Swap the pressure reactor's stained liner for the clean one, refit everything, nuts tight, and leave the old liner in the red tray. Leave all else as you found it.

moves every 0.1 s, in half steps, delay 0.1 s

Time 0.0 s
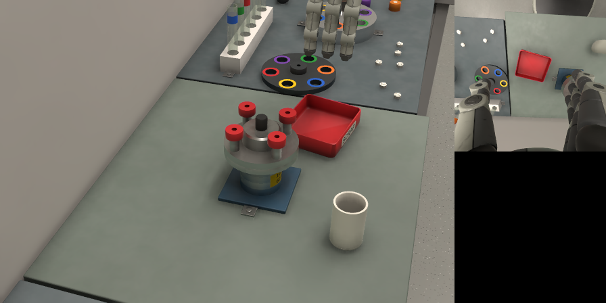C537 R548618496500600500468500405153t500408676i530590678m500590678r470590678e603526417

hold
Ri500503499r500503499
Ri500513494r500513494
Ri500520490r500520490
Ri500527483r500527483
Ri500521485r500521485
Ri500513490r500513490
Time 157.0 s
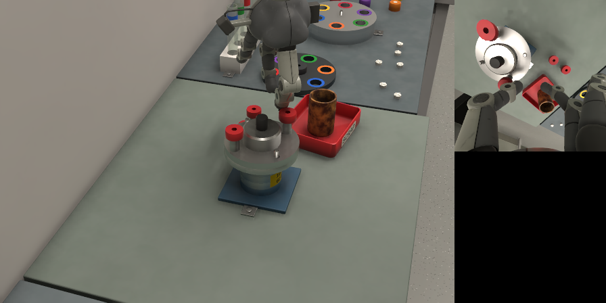C537 R520638473500600500476500597035t500473674i530619662m500531678r470623659e587529412

R518504491t500489502
R533504484t500488503
R543504467t500485503
R540504451t500483504
R497502455t500481504
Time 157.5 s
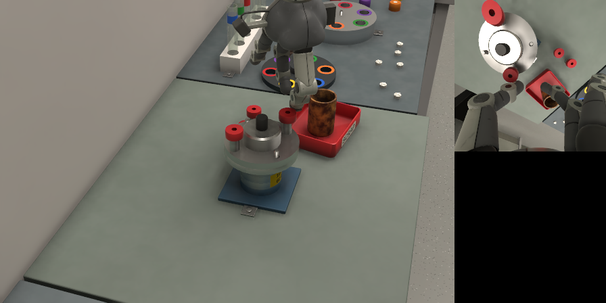C537 R527638470500600500476500597035t500473674i530619662m500531678r470623659e592527410

R455502475
R448500494t500502499
R455496504t500508499
R457496525t500511498
R461500546t500511498
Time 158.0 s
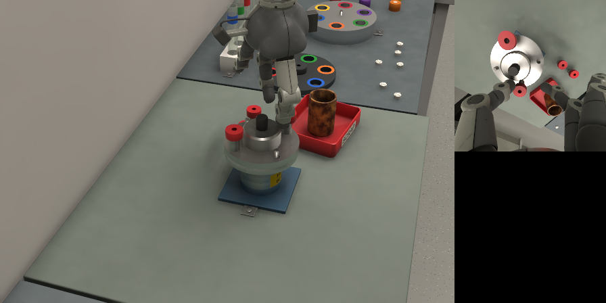C537 R517638465500600500475500597049t500459677i530619662m500531678r470623659e588528409

R498504559t500510498
R541504549t500503499
R557500511t500499500
R552498471t500498501
R546498451
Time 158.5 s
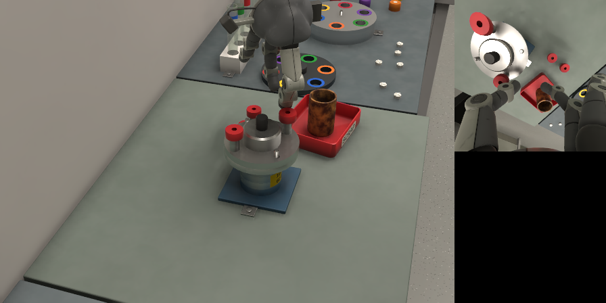C537 R524639473500600500475500597036t500472674i530619662m500531678r470623659e589528412

R538500443t500494502
R496500451t500490502
R454500472t500493501
R444500495t500498500
R451498512t500502500
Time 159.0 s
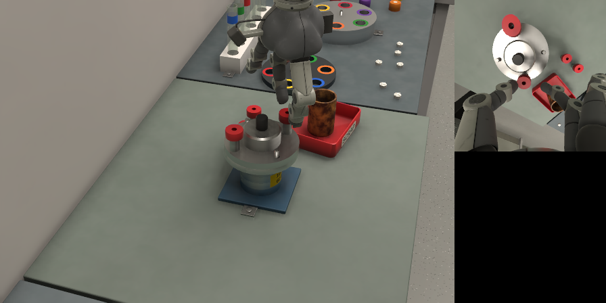C537 R522638464500600500475500597046t500462676i530619662m500531678r470623659e593526408

R453500532t500505499
R458502550t500507499
R498504557t500508499
R541502549t500503500
R555500511
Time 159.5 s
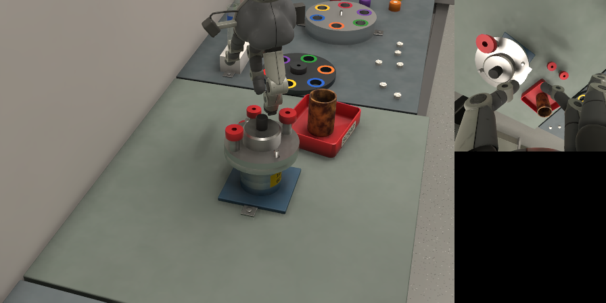C537 R516639474501600500475501597041t500467676i530619662m500531678r470623659e583531413

R550500473t500499500
R546500451
R540502443
R496500451t500489503
R454500472
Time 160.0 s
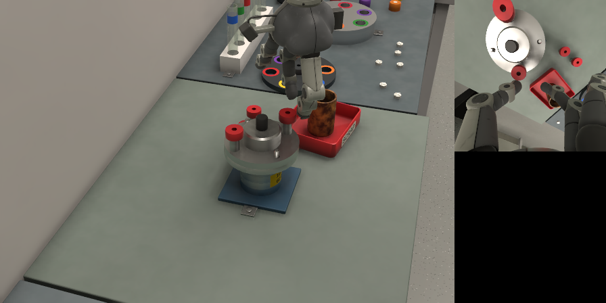C537 R528639466499600500475500597039t500469675i530619662m500531678r470623659e595526408

R444500493t500498500
R449498511
R453500532t500506499
R461502551t500507499
R498504559t500508499
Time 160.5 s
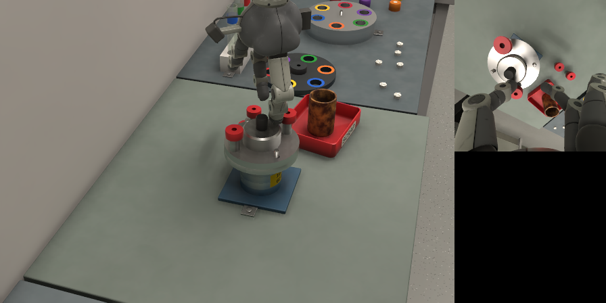C537 R515638468500600500475500597046t500463676i530619662m500531678r470623659e586529410

R539502549t500503499
R555500509t500501500
R550500471t500499500
R546500451i500503497
R538500445t500494502
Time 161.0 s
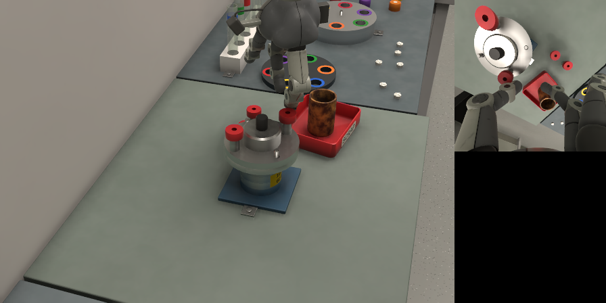C537 R526639471500600500475500597034t500475673i530619662m500531678r470623659e592527410

R497500453t500489503i500503497
R458502469500498500500t500494501i500503497
R466506475499488498500t500498500
R491508476500476500500i500505496
R503506482500454500500t500503500i500506495
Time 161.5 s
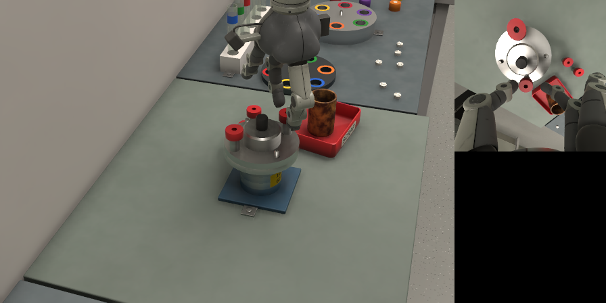C537 R523640461500600500466500594044t500464676i530616664m500531678r470623659e593526407

R502502493500440500500t500502500i500506495
R498500501500460500500i500505496
Ri500505496
Ri500504496
R500500500498500501500
